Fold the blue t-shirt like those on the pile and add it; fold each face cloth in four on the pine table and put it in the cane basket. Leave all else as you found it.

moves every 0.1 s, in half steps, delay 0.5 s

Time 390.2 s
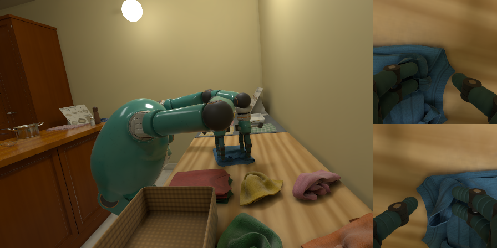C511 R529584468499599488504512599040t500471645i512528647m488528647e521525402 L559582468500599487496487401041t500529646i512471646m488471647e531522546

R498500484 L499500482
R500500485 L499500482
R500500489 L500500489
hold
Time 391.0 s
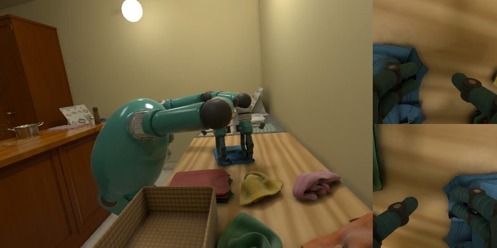C511 R529583460499598479504521598040t500471645i512528647m488528647e518525398 L558582459499598479496479402041t500529646i512471646m488472647e530524541

hold
hold
hold
R493480506503500499500 L507480508503498499500
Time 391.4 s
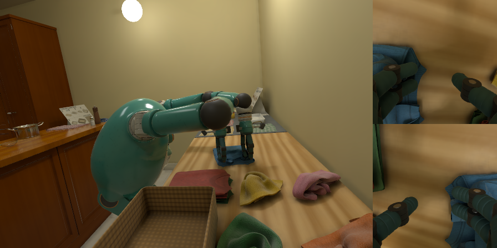C511 R529583459499598479504521598040t500471645i512528647m488528647e518525398 L558582459499598479496479402041t500529646i512471646m488472647e530524541

R488458512507500499500e492470499 L514458517507498499500
R485448515509500500500e490468498 L518448528509500500500e496466500
R482450516509500500500 L519452537511496500500e494462504
R485460519509500500500 L521458547510484502500e498468519
R487472520509500500500 L521468556508470501500
R487476520509500500500 L520474568508464501500
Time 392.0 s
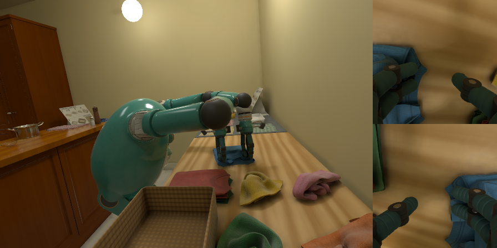C511 R528580460499598481504519598040t500471645i512528647m488528647e517522398 L560579461500598481497481402041t500529646i512471646m488472647e530521540

R487480520509500500500 L516478577509464504500
R488482521509500500500 L512480585509464504500
R491486520506498501500 L509482587510464502500
R494490519506500501500 L505488586508468501500
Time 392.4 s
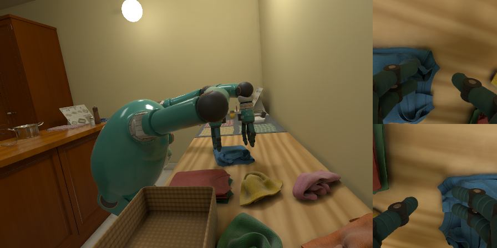C511 R524570464500599488504512599040t500471645i512528647m488528647e516517398 L564569470500599487505487401041t500529646i512471646m488472647e530514545

R494494517506500501500 L502492584507472503500
R496496514506500501500 L501496575505476502500
R500498511504500500500 L501498562505480502500
R500500504503500499500 L501500536504488502500
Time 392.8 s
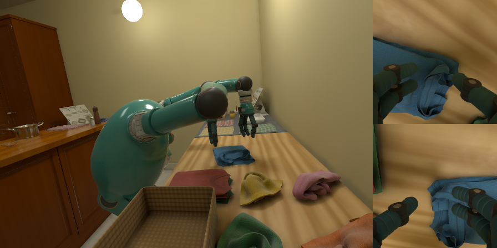C511 R522566469500600494504506600040t500471645i512528647m488528647e516516399 L567564487501600494533494406041t500529646i512471646m488472647e531509558

L500500511
hold
hold
R506500496500492500500t500504500i500495500m500496500 L495500498500496500500t500504500i500496500m500496500
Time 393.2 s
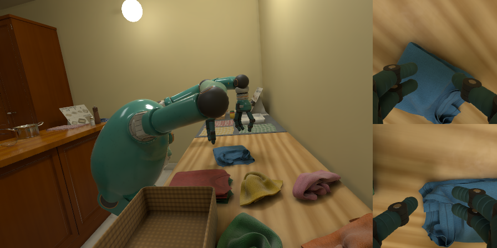C511 R521565473500600499504501600040t500471645i512528647m488528647e517516400 L567562505501600499552498414041t500529646i512471646m488472647e530507572

R514500493503486499500t500505500m500495500 L487500494500490500500t500513500i500488500m500488500
R517500492503482499500t500505500i500495500m500495500 L484500493500488500500t500521500i500480500m500480500
R517500492501478498500t500505500i500495500m500495500 L482502492500488500500t500525500i500475500m500474500
R519500493502476496500t500505500i500495500m500495500 L482502492500486500500t500519500i500480500
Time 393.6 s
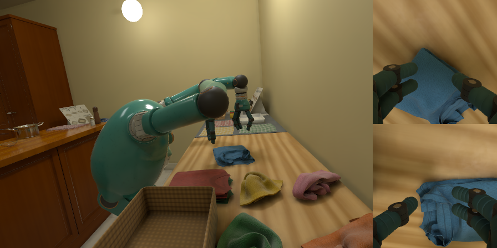C511 R521565473501600499503501600040t500471645i512528647m488528647e517516399 L567562508500600500555500416041t500529646i512471646m488472647e530507573

R519502493503476497500t500505500i500495500m500495500 L479502493500484500500
R519502491503474497500t500505500i500495500m500495500e491502491 L477504492500484500500
R521502492502470496500t500505500i500495500m500495500e493500492 L478504490500484500500
R520502494502468496500t500505500i500495500m500495500 L478504490502482501500
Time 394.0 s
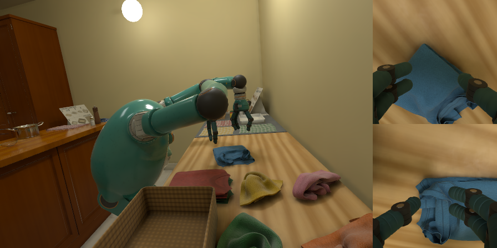C511 R524565471501600501492499600030t500476645i512523647m488523647e516517398 L565562507500600500561499421070t500544646i512458647m488458647e530506573

R520502496503468497500t500505500i500495500m500495500 L476506489499480502500
R520502496503466497500t500505500i500495500m500495500 L476508489499480502500
R520502496503466497500t500505500i500494500m500495500 L477506492500478500500
R519504497502466496500t500505500i500494500m500495500 L478508490500478500500e495488496
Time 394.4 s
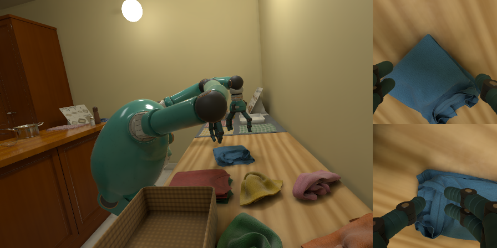C511 R528565470503600503473498596019t500482645i512518647m488518647e514518395 L560563505501600500570499428099t500559646i512442647m488442647e529505573

R518506499502464496500t500505500i500494500m500495500 L480510491500478500500
R517506501504462495500t500505500i500495500m500495500 L481512494502478501500
R515504500504462495500t500503499i500497499m500497499 L482514492500478500500
R514506502503462497500t500512494i500489495m500490495 L484514493500476500500
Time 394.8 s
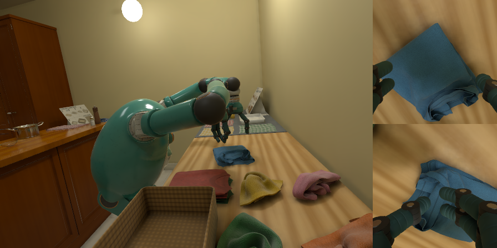C511 R532566469504600506449497586007t500488645i512512647m488512647e513520394 L555564503500600500580500440100t500559646i512442647m488442647e529504573

R514506504503462497500t500522487i500481490m500482491 L485514495500476500500
R514508504504462495500t500524485i500480489m500480490e498502499 L487516494499478502500
R511508505502464495500t500516491i500486493m500487494 L489516495499478502500
R510506507502464496500t500509495i500492496m500493497 L491518496500478500500
